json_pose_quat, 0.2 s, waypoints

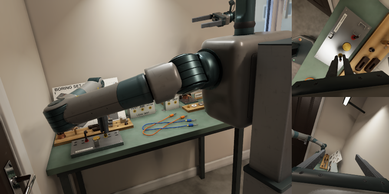R 549 -245 562, 34 94 -7, 91 -30 28, 128. L 557 423 61, 0 0 -100, 84 55 0, 19. Base. Camera -408 618 546, 85 -41 -32, -46 -88 -10
{"right": {"position": [0.549, -0.245, 0.562], "rotation": [0.310, -0.533, -0.502, -0.607], "gripper": 0.128}, "left": {"position": [0.557, 0.423, 0.061], "rotation": [0.001, 0.475, 0.880, 0.000], "gripper": 0.019}, "base": [0.000, 0.000, 0.000]}

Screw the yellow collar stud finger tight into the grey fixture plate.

{"right": {"position": [0.550, -0.245, 0.562]}, "left": {"rotation": [0.001, 0.441, 0.897, 0.000]}}
